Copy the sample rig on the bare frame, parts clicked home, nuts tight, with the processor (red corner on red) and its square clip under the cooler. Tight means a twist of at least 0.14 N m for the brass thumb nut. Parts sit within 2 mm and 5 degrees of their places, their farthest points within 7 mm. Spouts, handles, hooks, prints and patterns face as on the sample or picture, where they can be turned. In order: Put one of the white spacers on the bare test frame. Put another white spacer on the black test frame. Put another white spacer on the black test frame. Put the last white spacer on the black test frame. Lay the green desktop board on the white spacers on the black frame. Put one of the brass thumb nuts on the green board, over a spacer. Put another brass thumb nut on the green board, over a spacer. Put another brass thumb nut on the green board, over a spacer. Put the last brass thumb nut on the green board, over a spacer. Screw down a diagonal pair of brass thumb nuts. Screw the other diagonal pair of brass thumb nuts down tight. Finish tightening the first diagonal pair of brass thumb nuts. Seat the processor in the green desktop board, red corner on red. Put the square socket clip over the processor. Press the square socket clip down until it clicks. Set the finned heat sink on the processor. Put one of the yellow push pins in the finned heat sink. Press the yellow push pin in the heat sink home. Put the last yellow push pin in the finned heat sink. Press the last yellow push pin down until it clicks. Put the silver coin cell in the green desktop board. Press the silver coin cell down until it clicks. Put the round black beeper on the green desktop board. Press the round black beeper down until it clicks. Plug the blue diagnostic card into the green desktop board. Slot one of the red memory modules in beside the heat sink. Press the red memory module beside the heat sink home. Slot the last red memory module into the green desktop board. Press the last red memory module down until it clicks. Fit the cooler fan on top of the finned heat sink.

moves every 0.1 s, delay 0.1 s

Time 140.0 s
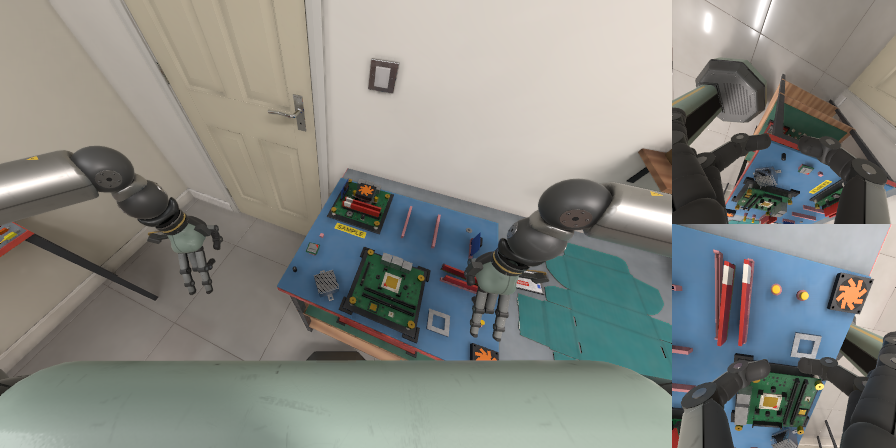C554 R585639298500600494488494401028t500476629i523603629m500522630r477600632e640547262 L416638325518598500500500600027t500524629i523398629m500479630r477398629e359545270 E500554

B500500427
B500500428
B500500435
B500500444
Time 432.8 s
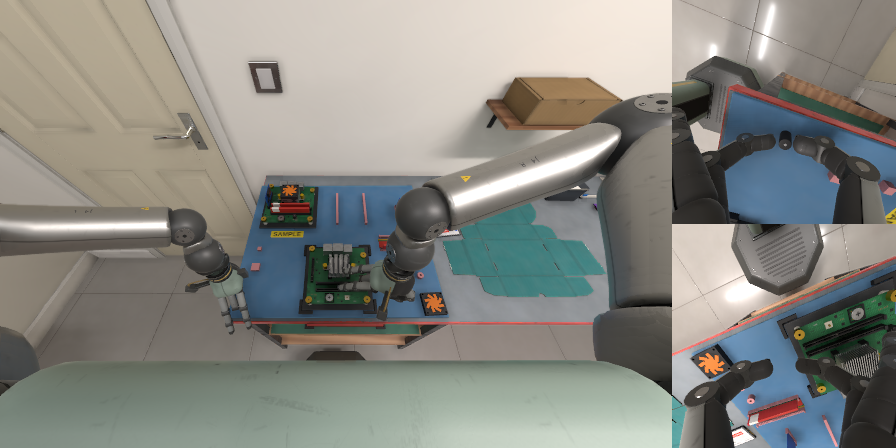C554 R529640298497600500405498533023t500479629i523602629m500520630r477603629e595541314 L427667308501600497474503596017t500518629i523397629m500484630r477397629e369555288 E500554

Lt500497500m500505500
Lt500496500m500505500
Lt500497498i500502501m500506497r500502502
Lt500494495i500505504m500512492r500506505
Lt500490492i500506505m500516488
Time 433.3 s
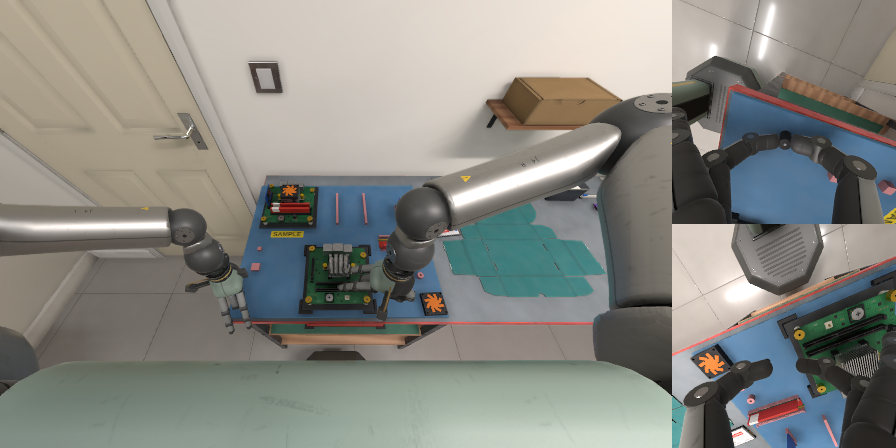C554 R529640298497600500405498533023t500479629i523602629m500520630r477603629e595541314 L427667308501600497474503596009t500516630i523399630m500489631r477398630e369555288 E500554

Li500506505r500506505
R502500502 L501496499t500489494i500506505m500517490r500506505
R504500508500499500500 L501491499i500506505r500506505
R508500519500498500500 L501485500i500507505r500507505
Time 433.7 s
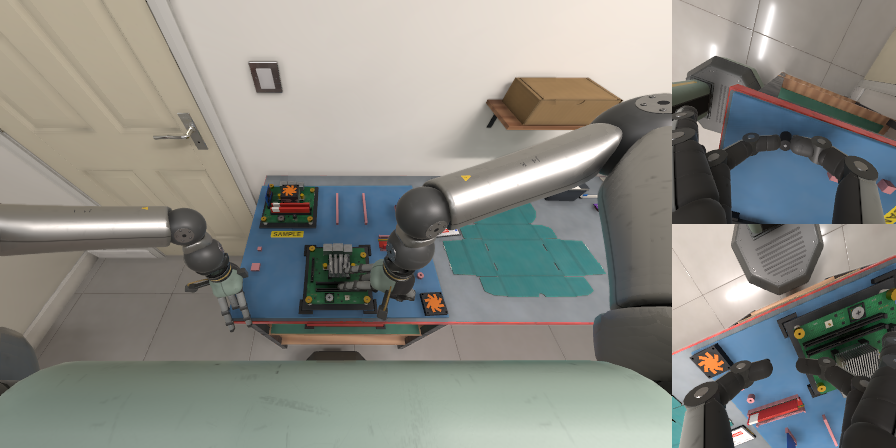C554 R529640299498600500405498532023t500479629i523602629m500520630r477603629e596541314 L427666308501600497474503596008t500515628i523405636m500489630r477405636e369555288 E500554

R512501532500497500500 L501481500i500507504m500518489
R517502544500495500500 L503479499
R521502554501494501500e517496489 L506479499i500505503r500503502
R522502560501494501500 L513483498500498500500i500507504r500503502
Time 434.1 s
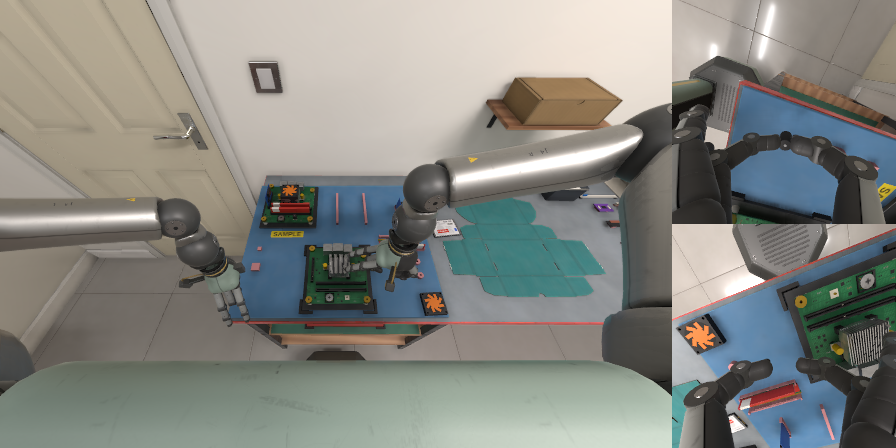C554 R535641315497600499404498527023t500479629i523602629m500520630r477603629e602542311 L428658308501600498474503597008t500515629i523413640m500490630r477411640e368551286 E500554

R523503563501493500500 L524487498500494500500
R523504561500493500500 L536493497500490500500
R523503562500493500500e490498506 L549497496500486500500e536500542
R523502562501493500500 L558499496500483500500t500488493i500502501m500519488
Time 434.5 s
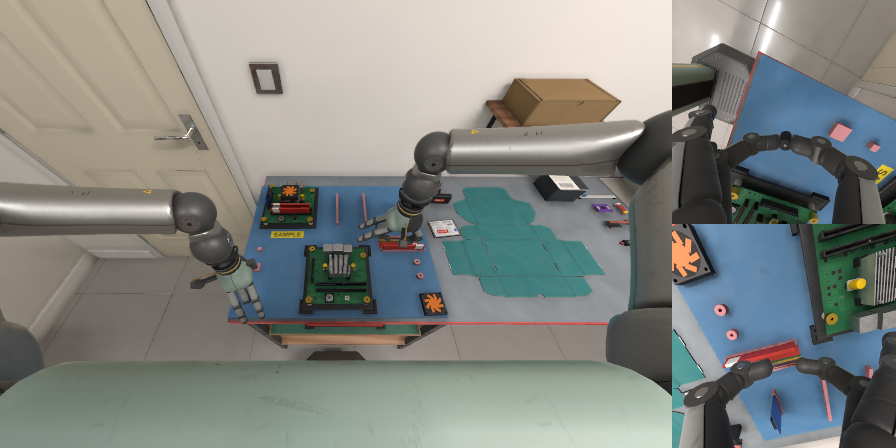C554 R545643342497600499402497517023t500479629i523602629m500520630r477603629e605542309 L440655307502600498463503593008t500515629i523419644m500490630r477414642e373550293 E500554

R523502563502493500500 L563499496500482500500
R522503559501494500500 L565499495500481500500
R520502555501494500500 L565499494501480500500
R516501548501495500500 L564499494501480500500e566509529
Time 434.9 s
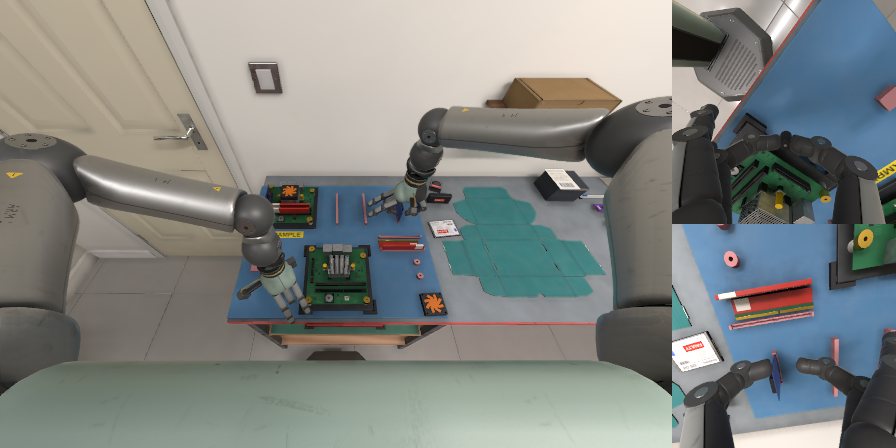C554 R554644368497600499400497507023t500479629i523602629m500520630r477603629e597542313 L467654305502600498440503580008t500515629i523420645m500490630r477414642e396553312 E500554

R513502537501496500500 L562499495500481499500e567495523
R509502525 L559499495500483499500e564494516
R506502515 L554499495501484500500e557501510
R502501507 L546500495501486499500e544505505
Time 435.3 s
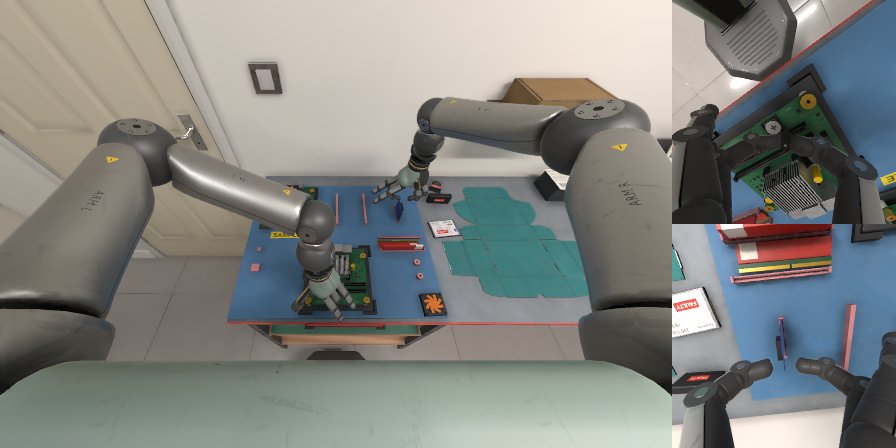C554 R560646383496600499400496502023t500479629i523602629m500520630r477603629e586545318 L493655303502600499421503561008t500515629i523420645m500490630r477414642e424554322 E500554

L536503496500490499500
L523503498500494499500
L509507498
L501507499
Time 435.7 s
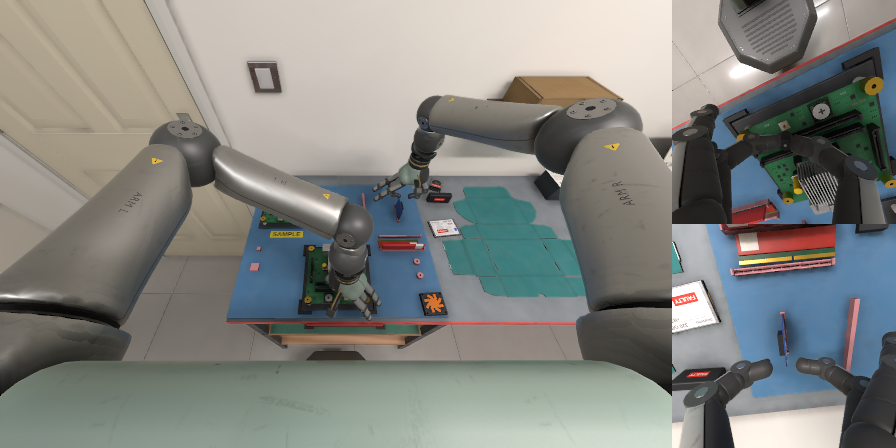C554 R560645384496600499400496502023t500479629i523602629m500520630r477603629e584545318 L507655302503600499413503550008t500515629i523420645m500490630r477414642e440555323 E500554

hold
L499500499
hold
hold
hold
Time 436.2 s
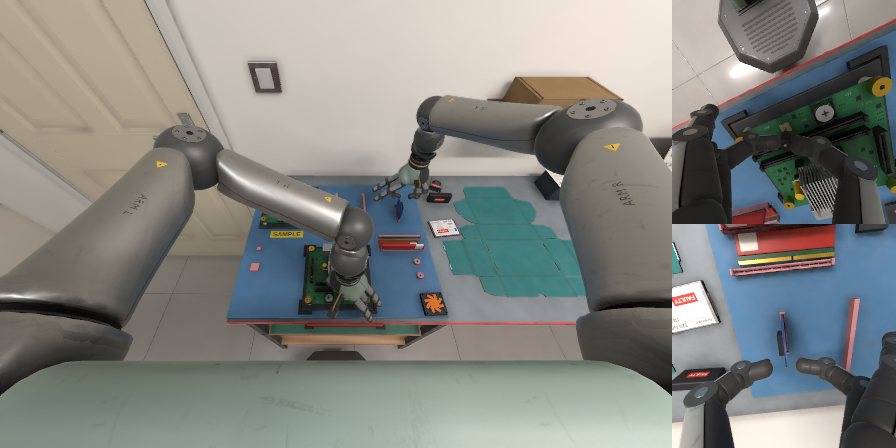C554 R560645384497600499400497503023t500479629i523602629m500520630r477603629e584545318 L507657302503600499413503550008t500515629i523420645m500490630r477414642e441556323 E500554

hold
hold
L498500499
hold
hold
L499499499
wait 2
L499500498501500499500
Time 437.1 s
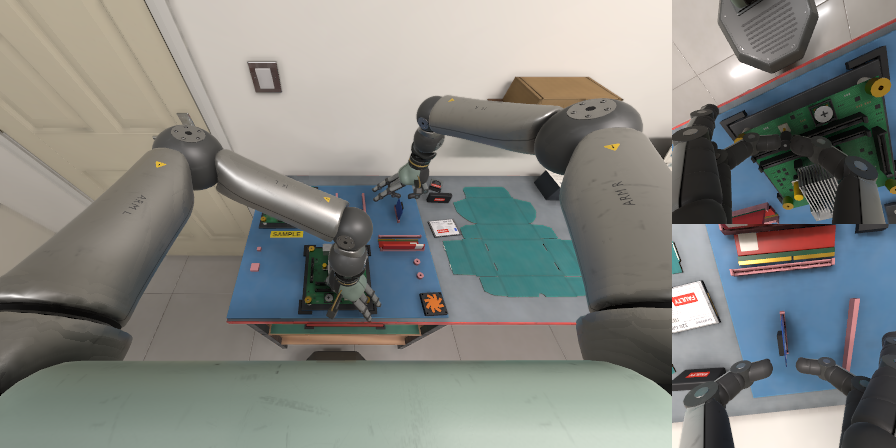C554 R560645384497600499400497503023t500479629i523602629m500520630r477603629e584545318 L507657302503600499413503550008t500515629i523420645m500490630r477414642e441556323 E500554

L500501497501500498500
L500504498500500498500
L499506499500500498500
L499506499
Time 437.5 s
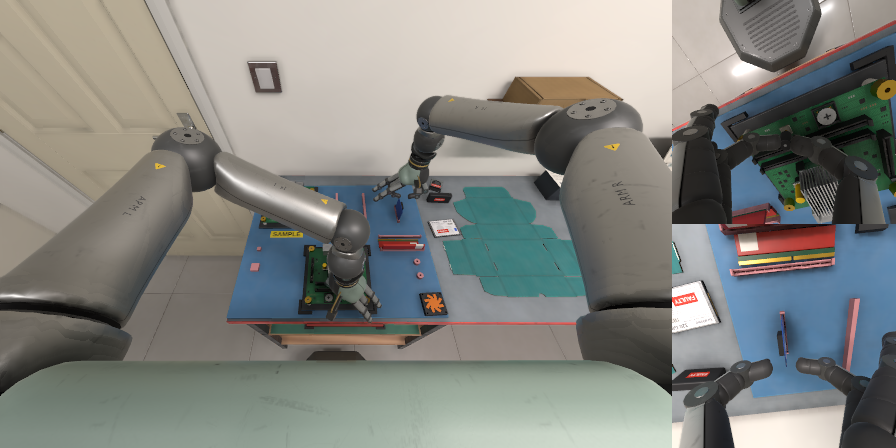C554 R560645384497600499400497503023t500479629i523602629m500520630r477603629e584545319 L507658302506600500414505550008t500515629i523420645m500490630r477414642e440557323 E500554

L499505499
L499503499
hold
hold
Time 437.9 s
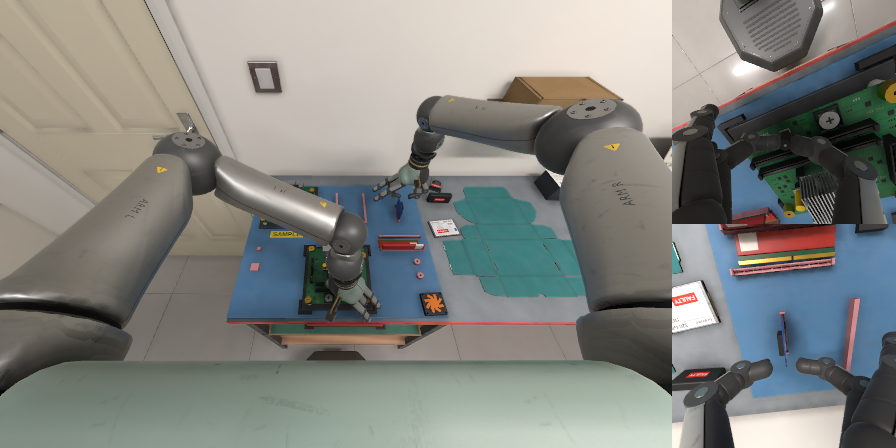C554 R560645384497600499400497503023t500479629i523602629m500520630r477603629e584545318 L507660302506600500414505550008t500515629i523420645m500490630r477414642e439559323 E500554

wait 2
Lt500494497m500510494
Lt500501500m500501500
Lm500499500
Lt500501500
Lt500501500m500499500
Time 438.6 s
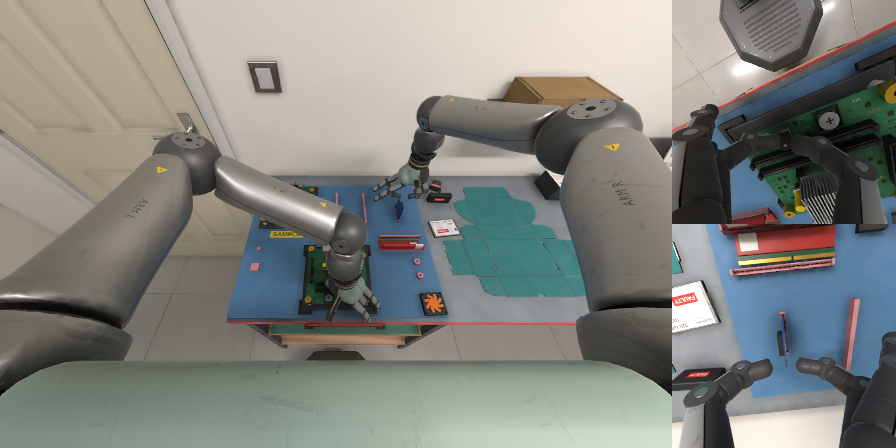C554 R560645384497600499400497503023t500479629i523602629m500520630r477603629e584545318 L507660302506600500414505550011t500516629i523420645m500488631r477414642e439559323 E500554

Lt500501500
Lt500505500i500498499m500495500r500499499
Lt500507500i500488493m500492499r500492494
Lt500505500i500483489r500491493
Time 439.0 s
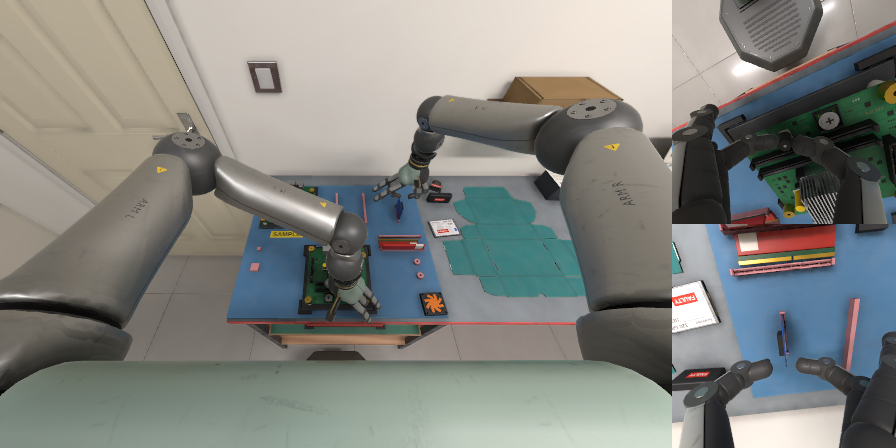C554 R560645384497600499400497503023t500479629i523602629m500520630r477603629e584545318 L507660302506600500414505550015t500519629i523420644m500486631r477414642e439559323 E500554

Lt500501500i500483489m500496500r500489492
Li500487491m500499500r500490492
Li500492494r500492494
L500498499r500495496
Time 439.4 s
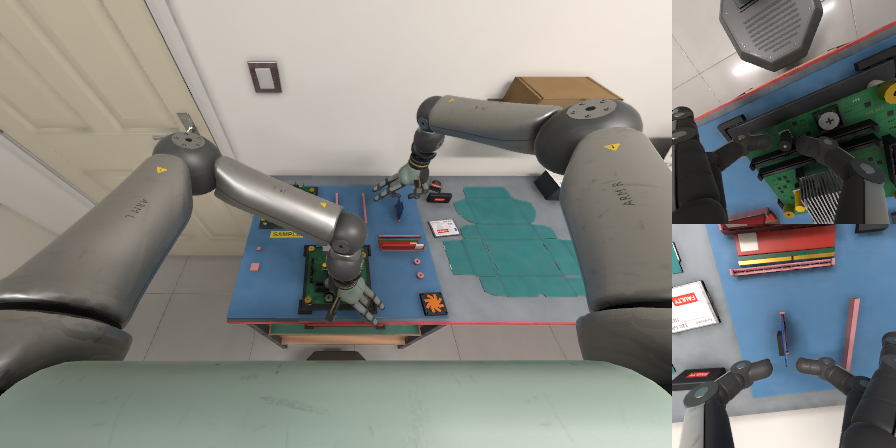C554 R560645384497600499400497503023t500479629i523602629m500520630r477603629e584545318 L507660302506600500414505550024t500521629i523400632m500480630r477402633e439559323 E500554

L500495499i500498498r500497498
L499492499
L499489499
L499491499i500499499
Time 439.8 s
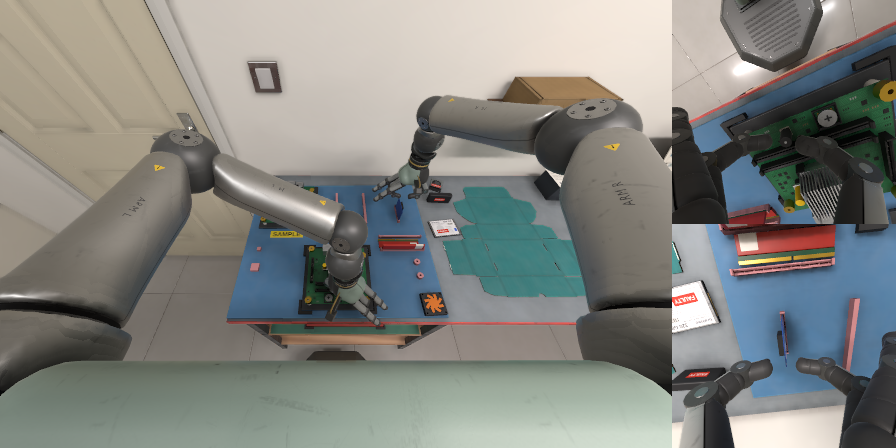C554 R560645384497600499400497503023t500479629i523602629m500520630r477603629e584545318 L507658302506600500414505550023t500521629i523398630m500480630r477398629e439558323 E500554

L499495499
Lr500499499
hold
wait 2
Lt500497500m500503500
